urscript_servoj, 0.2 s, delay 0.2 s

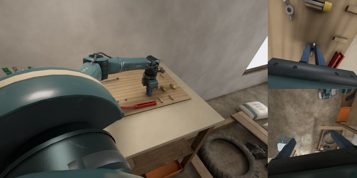R joints -4 119 19 109 122 -93 26, 357 -382 368, 0 0 -100, 0 100 0, 110. L joints 60 58 -72 61 -100 75 -16, 499 498 23, 1 0 -100, -29 -96 0, 17. Torso joints 419. Base. Head 54 40. Camera 79 69 556, 45 62 -64, 81 -58 0
servoj([-0.0686, 2.0835, 0.3343, 1.8955, 2.1354, -1.6235, 0.4453]) # right
rq_move(0) # right
servoj([1.0433, 1.0203, -1.2551, 1.0613, -1.7403, 1.3104, -0.2765]) # left
rq_move(216) # left
set_torso([0.419])
set_base([0.000, 0.000, 0.0000])
set_head([0.9489, 0.7002])

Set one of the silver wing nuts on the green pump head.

servoj([-0.0673, 2.0837, 0.3344, 1.8970, 2.1358, -1.6239, 0.4466]) # right
servoj([1.0728, 1.1096, -1.2354, 1.1606, -1.7248, 1.3724, -0.2236]) # left
rq_move(231) # left
set_base([0.000, 0.000, 0.0002])
set_head([0.9474, 0.6995])
